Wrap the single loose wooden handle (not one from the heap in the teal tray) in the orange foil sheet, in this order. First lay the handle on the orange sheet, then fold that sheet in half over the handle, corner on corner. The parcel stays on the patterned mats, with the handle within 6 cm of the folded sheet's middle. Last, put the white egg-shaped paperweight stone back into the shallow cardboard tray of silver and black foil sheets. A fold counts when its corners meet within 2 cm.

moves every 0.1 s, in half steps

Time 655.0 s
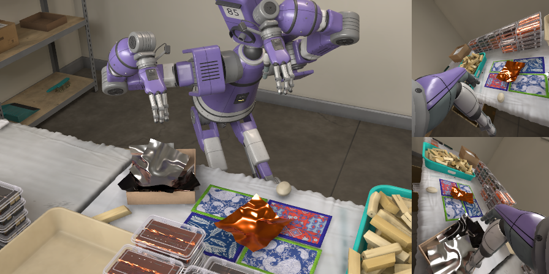C531 R459686609500600500535500406096t515488623i521606624m504606625r487607622e413689671 L549665612500600500465500594096t515512623i521394624m504394625r487393622e611636654

hold
R498502497t500506501i500494501m500494500r500494500 L513498508
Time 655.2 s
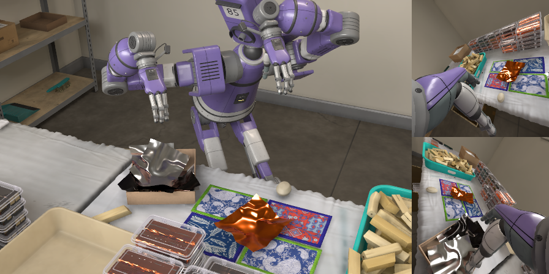C531 R459686609500600500535500406096t515488623i521606624m504606625r487607622e413689671 L549665612500600500465500594096t515512623i521394624m504394625r487393622e611636654

R493506490t500511501i500489501m500488500r500488500 L533496519
R493508486t500511501i500488501m500488500r500488500 L555494530
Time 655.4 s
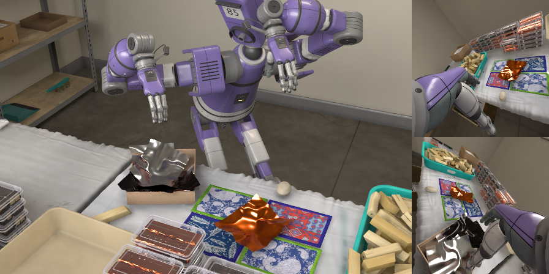C531 R458687607500600500535500406086t515496624i521597626m504598625r488598622e413689671 L554665615500600500465500594096t515512623i521394624m504394625r487393622e614637656

R491510484t500512500i500488500m500488500r500488500 L570492537
R489510484t500512500i500489500m500488500r500488500 L575492541
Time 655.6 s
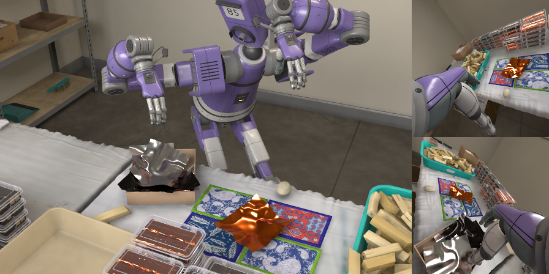C531 R457688606500600500535500406073t515503624i521590626m504591625r488591622e413689671 L562664619500600500465500594096t515512623i521394624m504394625r487393622e621638660

R489510484t500504500i500499500m500499500r500494500 L575492541
R491508484t500514500i500493500m500496500r500495500 L567492536
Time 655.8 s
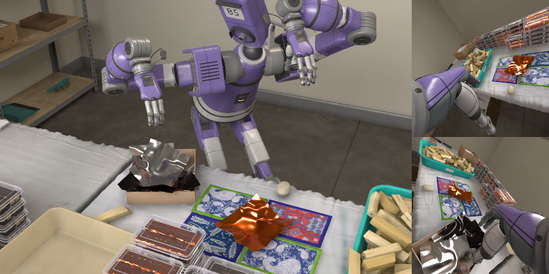C531 R455689604500600500535500406066t515507624i521588626m504588625r488586622e413689672 L570663624500600499465500594096t515512623i521394624m504394625r487393622e628640664

R492508486t500504500i500496500m500496500r500497500 L557494533
R493506490t500509500m500496500 L545494527
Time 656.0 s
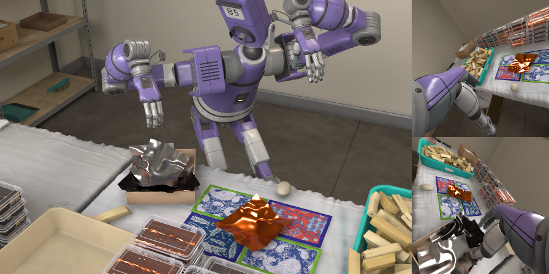C531 R455690602500600500535500406056t515513625i521583626m504585625r488584622e413689671 L576662627500600500465500594096t515512623i521394624m504394625r487393622e634642669

R493506490t501518497i500489499m500491499r500499500 L536496521e527506532
R495504493t500497500i500500499m500499500 L524498513
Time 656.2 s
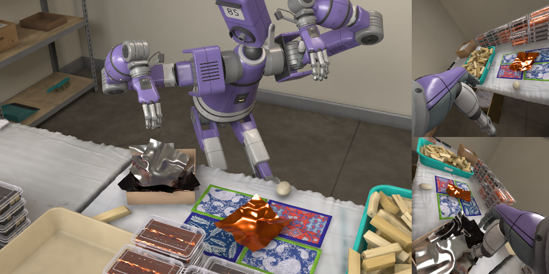C531 R454691601500600500535500406042t515522624i521578625m504581625r488584622e413689672 L579662629500600500465500594096t515512623i521394624m504394625r487393622e637643672

Ri500502500
L502498499
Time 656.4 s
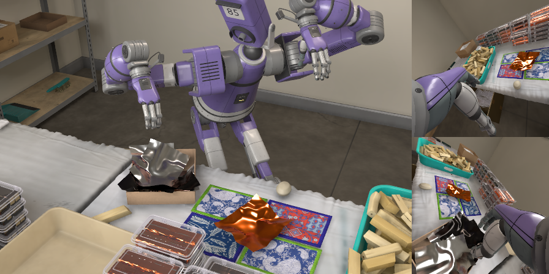C531 R454691601500600500535500406054t515513624i521582625m504583625r488584622e413689672 L580662630500600500465500594096t515512623i521394624m504394625r487393622e638643674

Rt500495500m500501500
R500500500i500501500 L500500500
hold
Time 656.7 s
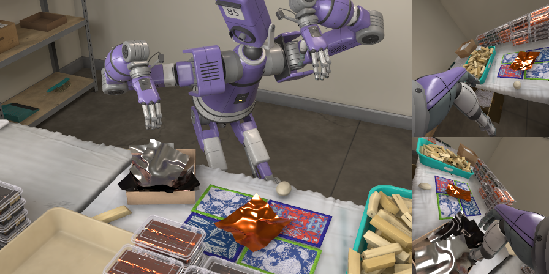C531 R454691601500600500535500406057t515511624i521583625m504583625r488584622e413689672 L580662630500600500465500594096t515512623i521394624m504394625r487393622e638643673

R500502497
R501504494500498497500
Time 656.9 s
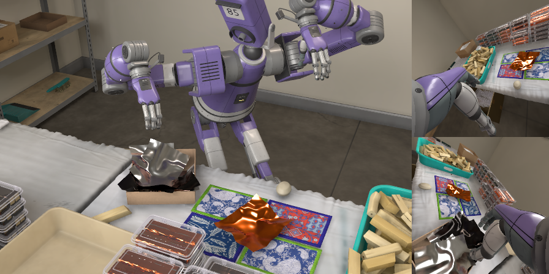C531 R454691601500600500535500406057t515511624i521583625m504583625r488584622e413689672 L580662630500600500465500594096t515512623i521394624m504394625r487393622e638643673

R501506492501496494500
R502508486501494494500e501510492
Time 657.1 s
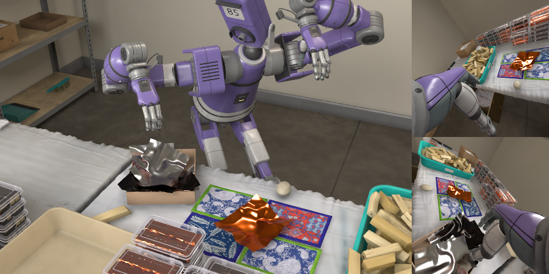C531 R454692600502600500536500407057t515511624i521583625m504583625r488584622e413689672 L580662630500600500465500594096t515512623i521394624m504394625r487393622e638643673

R503510483503494493500e503512481
R505510479501494492500e503516481
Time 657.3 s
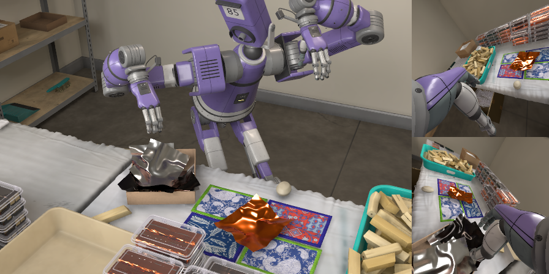C531 R455693598505600501539500408057t515511624i521583625m504583625r488584622e413691669 L580662630500600500465500594096t515512623i521394624m504394625r487393622e638643673

R506512477501492492500e503516481
R506516474503490491500e504514478
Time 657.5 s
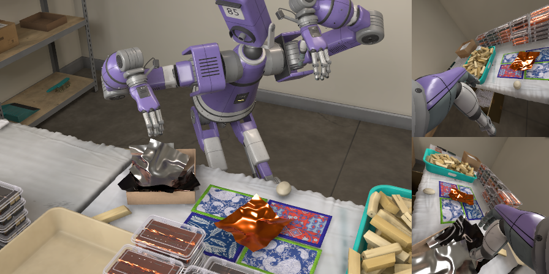C531 R456694595509600503542499409057t515511624i521583625m504583625r488584622e414692667 L580662630500600500465500594096t515512623i521394624m504394625r487393622e638643673

R508518470502490489500e506516474
R510518466502490489500e506516474
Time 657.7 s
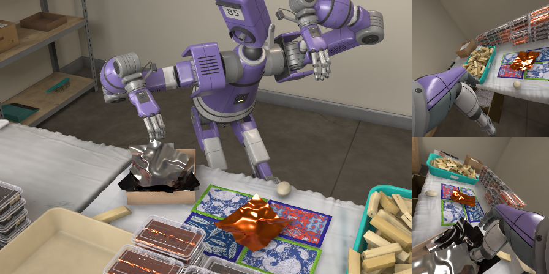C531 R457696592513599504546498411057t515511624i521583625m504583625r488584622e414694665 L580662629500600500465500594096t515512623i521394624m504394625r487393622e638643673

R514518464502488489500e506512474
R513520462500486490500e509510467
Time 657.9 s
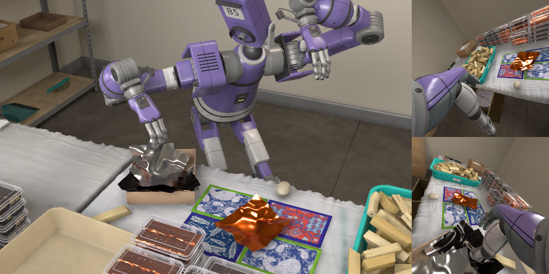C531 R458698588517598506550496413058t515511624i521583625m504583625r488584622e415695661 L580662630500600500465500594096t515512623i521394624m504394625r487393622e638643673

R513522459501488492500e509510467
R514522456501488492500e511508463
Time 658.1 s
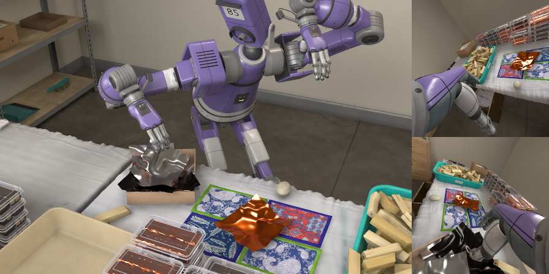C531 R460701583520598508554496416058t515511624i521583625m504583625r488584622e416696658 L580662629500600500465500594096t515512623i521394624m504394625r487393622e638643673

R514522456500488493500e510504466
R511522456499488496500e510502469
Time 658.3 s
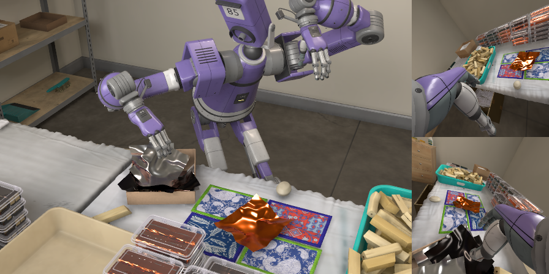C531 R461703578522597509558494418058t515511624i521583625m504583625r488584622e417697654 L580662629500600500465500594096t515512623i521394624m504394625r487393622e638643673

R509522457500490497500e510498469
R508522455499492498500e512498468
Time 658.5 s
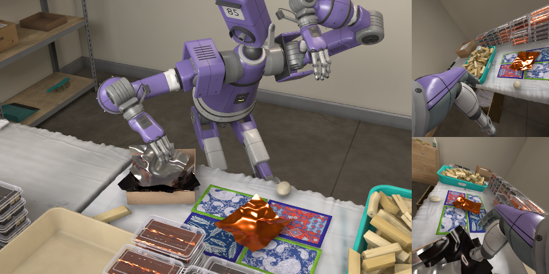C531 R462705574522597510561494421058t515511624i521583625m504583625r488584622e418696650 L580662629500600500465500594096t515512623i521394624m504394625r487393622e638643673

R502522454497492500500e511496470
R496522456497494502500e509490474
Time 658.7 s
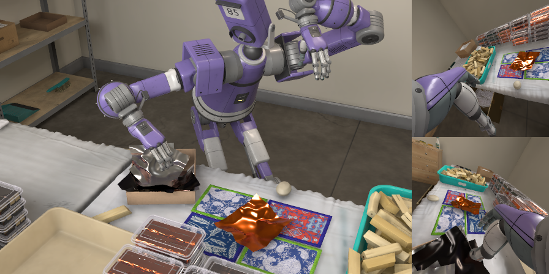C531 R462708569522597509563493423058t515511624i521583625m504583625r488584622e419695646 L580662629500600500465500594096t515512623i521394624m504394625r487393622e638643673

R490522461498496504500e507484478
R485520461498498504500e508488480
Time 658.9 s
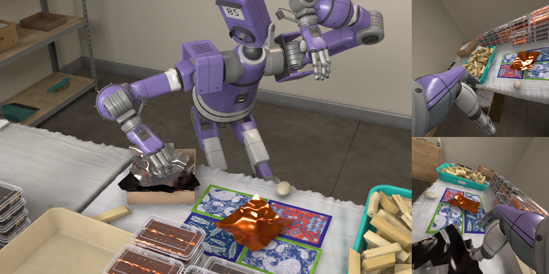C531 R461710564520598509564494424058t515511624i521583625m504583625r488584622e420693644 L580662629500600500465500594096t515512623i521394624m504394625r487393622e638643673

R478518462496498505500e507488483
R470518465495500506500e504482485
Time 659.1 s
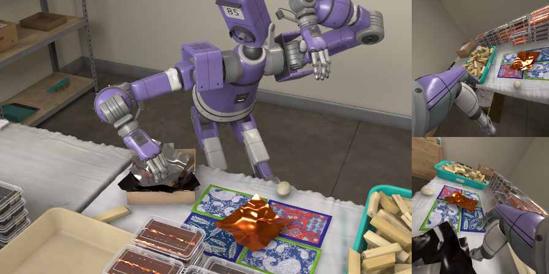C531 R458712560518598508565494424058t515511624i521583625m504583625r488584622e421692642 L580662629500600500465500594096t515512623i521394624m504394625r487393622e638643673

R464518469496502508500e503484491
R458516471497504509500e503482493
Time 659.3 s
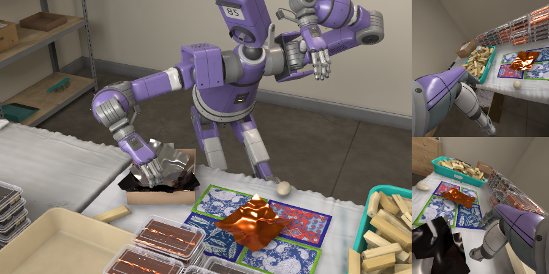C531 R454714557515599506564495424058t515511624i521583625m504583625r488584622e421690641 L580662630500600500465500594096t515512623i521394624m504394625r487393622e638643673

R453514474497506509500e501480494
R449514479497506509500e500484500
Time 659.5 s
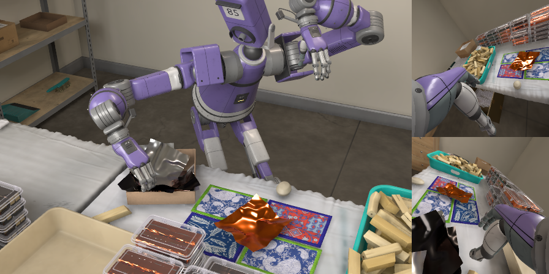C531 R448716554512599505563496422058t515511624i521583625m504583625r488584622e421688640 L580662629500600500465500594096t515512623i521394624m504394625r487393622e638643673

R447512483496506508500e498484501
R448510488496506508500e497484502
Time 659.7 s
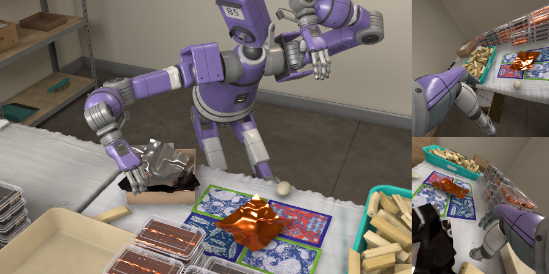C531 R442717553510599503561497421058t515511624i521583625m504583625r488584622e421686640 L580662630500600500465500594096t515512623i521394624m504394625r487393622e638643673

R447510491497508509500e495484503
R449508494499508508500e496488505
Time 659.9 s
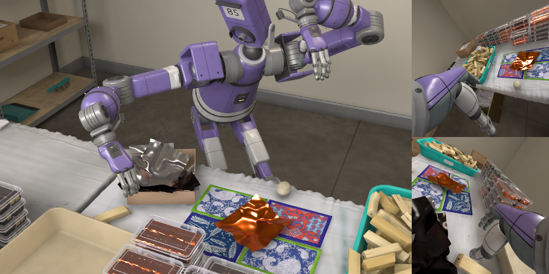C531 R436718552506600502559498419058t515511624i521583625m504583625r488584622e421684640 L580662629500600500465500594096t515512623i521394624m504394625r487393622e638643673

R452508497497506507500e498492504
R456508499497506507500e497492507
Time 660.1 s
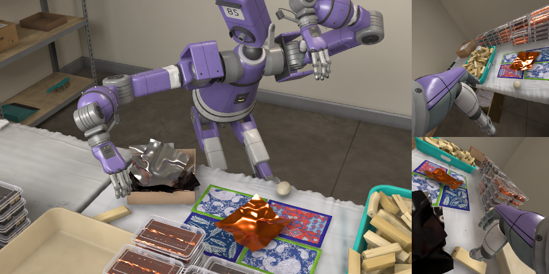C531 R431719551504600501557499418058t515511624i521583625m504583625r488584622e421684641 L580662629500600500465500594096t515512623i521394624m504394625r487393622e638643673

R461506500499506506500e495492506
R468504500499504506500
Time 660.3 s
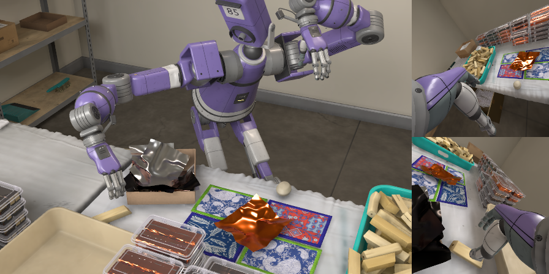C531 R427719551502600500555499417058t515511624i521583625m504583625r488584622e421683641 L580662630500600500465500594096t515512623i521394624m504394625r487393622e638643673

R474504501498504504500
R481504501500504503500
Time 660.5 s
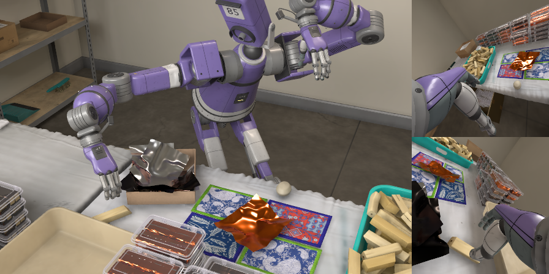C531 R424720551501600500554499416058t515511624i521583625m504583625r488584622e420682642 L580662629500600500465500594096t515512623i521394624m504394625r487393622e638643673

R488500501
R496500501
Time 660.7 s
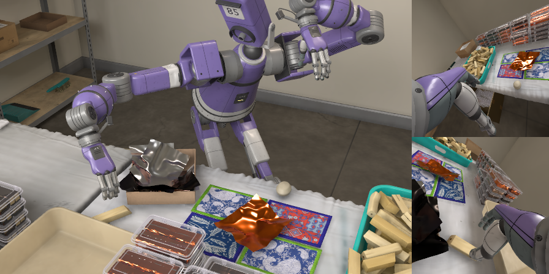C531 R423720552500600500553500416058t515511624i521583625m504583625r488584622e420682642 L580662629500600500465500594096t515512623i521394624m504394625r487393622e638643673

hold
hold
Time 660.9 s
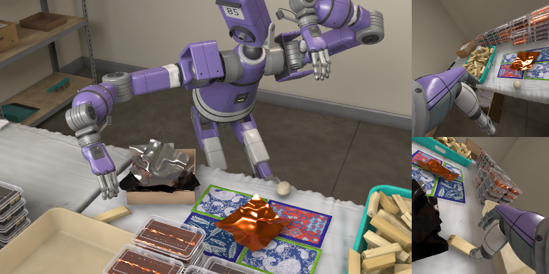C531 R423720552500600500553500415058t515511624i521583625m504583625r488584622e420682642 L580662630500600500465500594096t515512623i521394624m504394625r487393622e638643673

R500526500
R500552500
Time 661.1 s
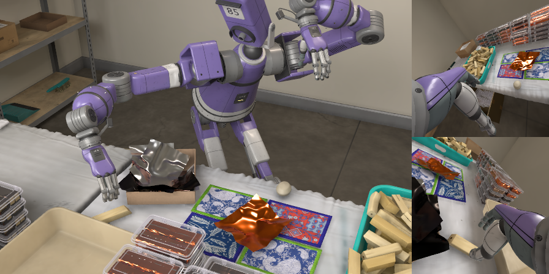C531 R423724552500600500553500415058t515511624i521583625m504583625r488584622e420682642 L580662630500600500465500594096t515512623i521394624m504394625r487393622e638643673

R500566500
R500568500500498500500
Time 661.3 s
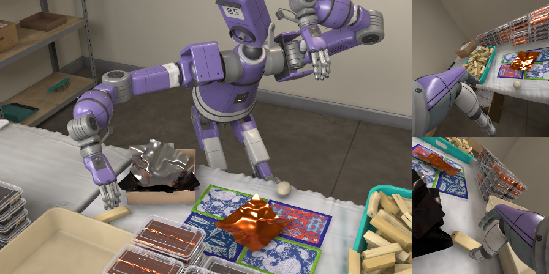C531 R423731552500600500554500416058t515511624i521583625m504583625r488584622e420682643 L580662629500600500465500594096t515512623i521394624m504394625r487393622e638643673

R500566500
R500562500
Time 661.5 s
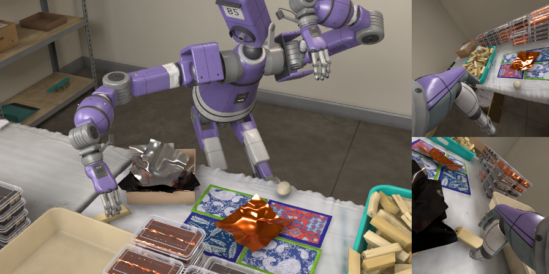C531 R423738552500600500554500416058t515511624i521583625m504583625r488584622e420683642 L580662629500600500465500594096t515512623i521394624m504394625r487393622e638643673

R500552500
R500540500
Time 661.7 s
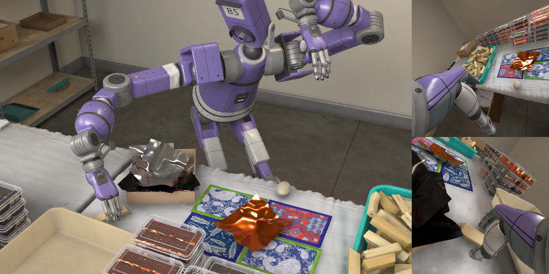C531 R423743552500600500554500416058t515511624i521583625m504583625r488584622e420685642 L580662629500600500465500594096t515512623i521394624m504394625r487393622e638643673

R500522500
hold
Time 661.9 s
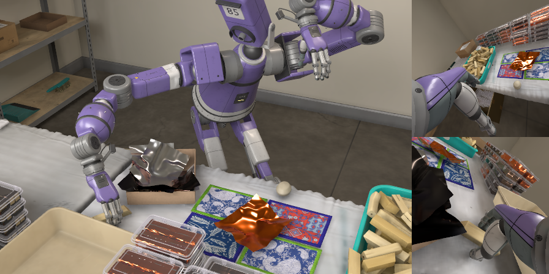C531 R423745552500600500554500416058t515511624i521583625m504583625r488584622e421685641 L580662630500600500465500594096t515512623i521394624m504394625r487393622e638643673

hold
Rt500503500i500497500m500497500r500497500
Rt500509500i500492500m500492500r500492500
Rt500512500i500488500m500488500r500488500
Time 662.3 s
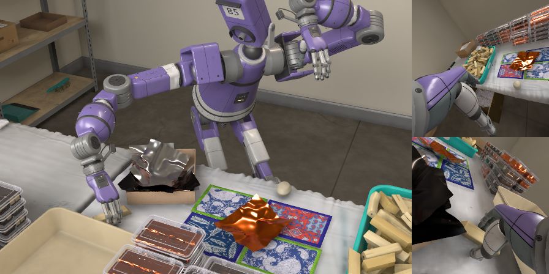C531 R423745552500600500554500416052t515513624i521580625m504580625r488580622e421685641 L580662629500600500465500594096t515512623i521394624m504394625r487393622e638643673

Rt500511500i500488500m500488500r500488500
Rt500510500i500488500m500488500r500488500
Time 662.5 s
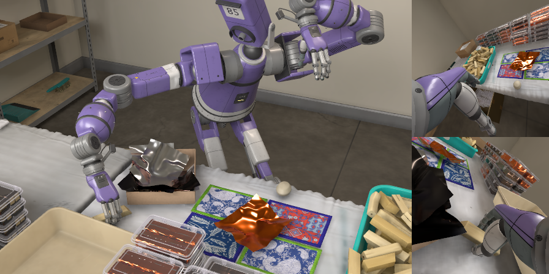C531 R423745552500600500554500416036t515521624i521572625m504572625r488572622e421685641 L580662630500600500465500594096t515512623i521394624m504394625r487393622e638643673

Rt500510500i500488500m500488500r500488500
Rt500502500i500494500m500495500r500494500
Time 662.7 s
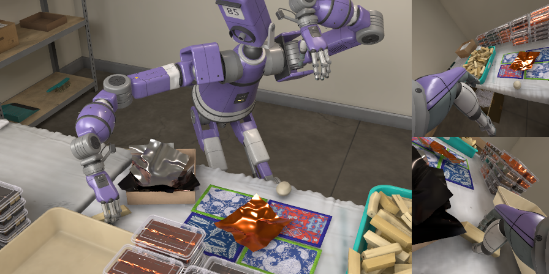C531 R423745552500600500554500416029t515523625i521567626m504566626r487566622e421685641 L580662629500600500465500594096t515512623i521394624m504394625r487393622e638643673

Rt500508498i500498499m500500499r500498499
Rt501517495i500495497m500500498r500499499
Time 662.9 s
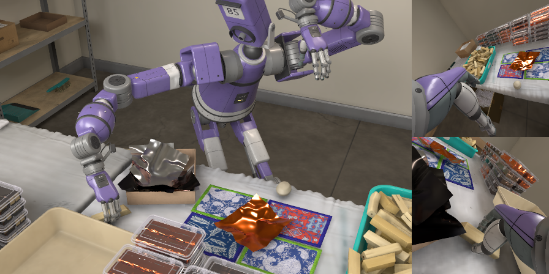C531 R423745552500600500554500416029t516522625i521566626m504565626r487564622e421685641 L580662630500600500465500594096t515512623i521394624m504394625r487393622e638643673

Rt501523493i499492497m500498498r500498499
Rt501520494i499490497m500496498
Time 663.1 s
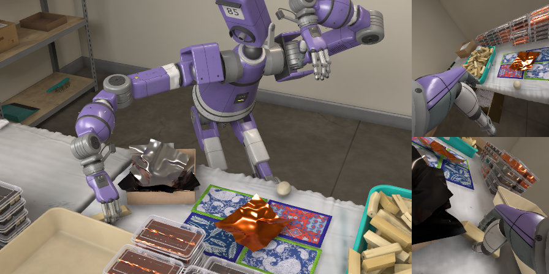C531 R423745552500600500554500416027t516525624i521568625m504567625r487566622e421685641 L580662629500600500465500594096t515512623i521394624m504394625r487393622e638643673

Rt500520494i499486496m500492497
Rm501492498
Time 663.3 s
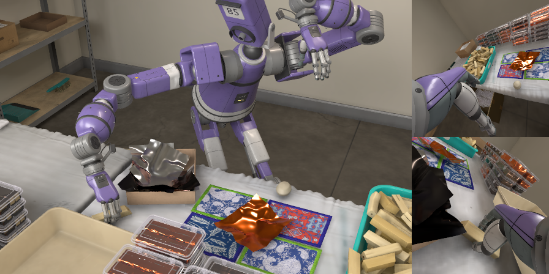C531 R423745552500600500554500416027t516526624i520568625m503567625r487566622e421685641 L580662629500600500465500594096t515512623i521394624m504394625r487393622e638643673

hold
Rm501493498
R500494500
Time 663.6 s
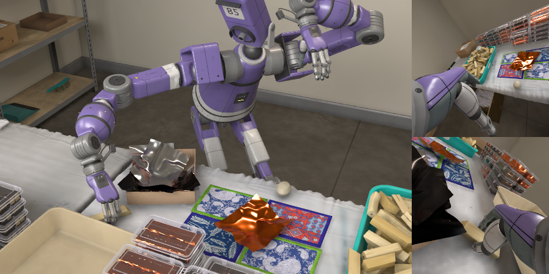C531 R423745552500600500554500416027t516525624i520567625m504566626r487565622e421685641 L580662629500600500465500594096t515512623i521394624m504394625r487393622e638643673

R500470500500504503500
R502442499498508501500
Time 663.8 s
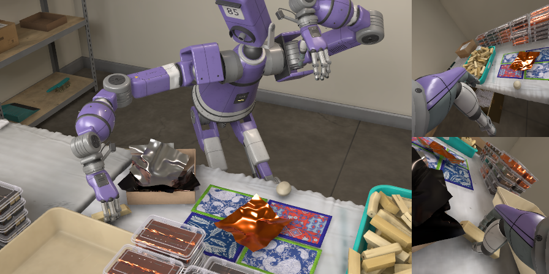C531 R423743552499600500553500415027t516525624i520567625m504566626r487565622e420684642 L580662629500600500465500594096t515512623i521394624m504394625r487393622e638643673

R509416499500512500500t499520495
R523408498502516499500
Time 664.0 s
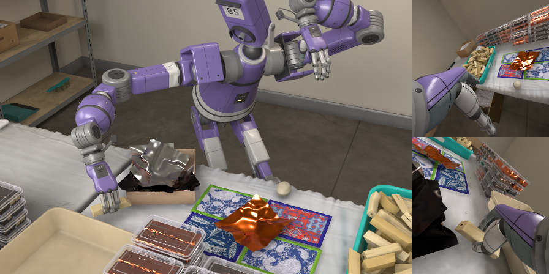C531 R424733551499600500549500413027t516525624i520567625m504566626r487565622e420680644 L580662630500600500465500594096t515512623i521394624m504394625r487393622e638643673

R551418496500524500500
R576436493500530500500
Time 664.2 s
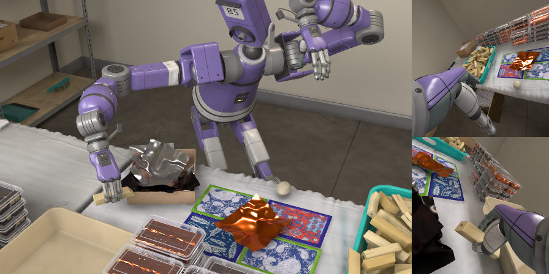C531 R427726551500600500544500410027t516525624i520566625m504566625r487565622e419676645 L580662629500600500465500594096t515512623i521394624m504394625r487393622e638643673

R595464493500532500500
R605488490500532497500t499521494i500488497m500494498
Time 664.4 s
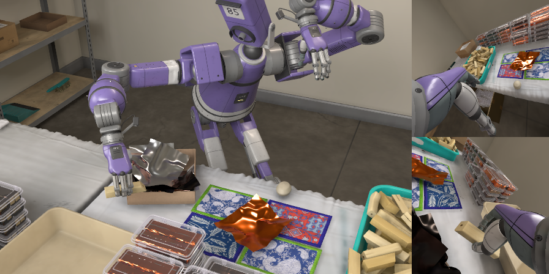C531 R439719550499600500531501405027t516525625i520566625m504566625r487565622e419675645 L580662630500600500465500594096t515512623i521394624m504394625r487393622e638643673

R610500489500532497500
R605502490499532498500e528598446
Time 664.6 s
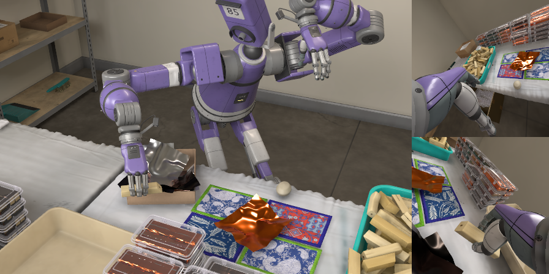C531 R451720549500600501519501402027t515525624i521566625m504566625r487565622e420683642 L580662630500600500465500594096t515512623i521394624m504394625r487393622e638643673

R606500487497532500500e546594434
R610498487500532500500e564578421
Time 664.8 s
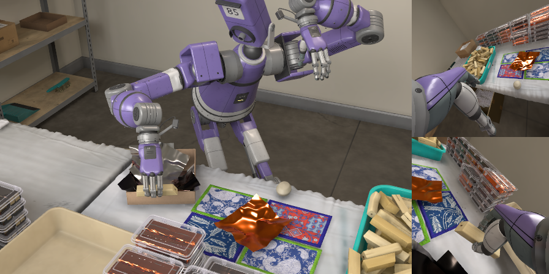C531 R460720548500600500510500401027t515525624i521566626m504566625r487565622e425693635 L580662629500600500465500594096t515512623i521394624m504394625r487393622e638643673

R610500489500532500500
R608500491500532500500
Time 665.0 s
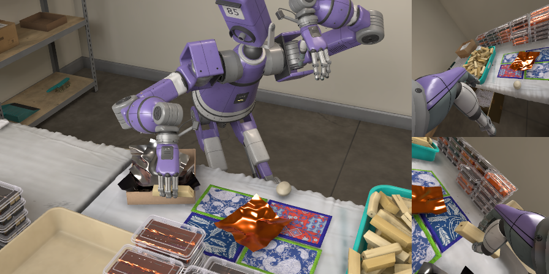C531 R472719547500600500498500400027t515525624i521566626m504566625r487565622e433700626 L580662629500600500465500594096t515512623i521394624m504394625r487393622e638643673

R610500489500534500500
R610500489500532500500
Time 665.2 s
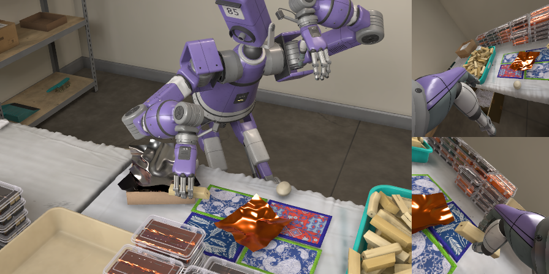C531 R484719546500600500486500401027t515525624i521566626m504566625r487565622e443704618 L580662630500600500465500594096t515512623i521394624m504394625r487393622e638643673

R611502491500532500500
R608502491498532501500
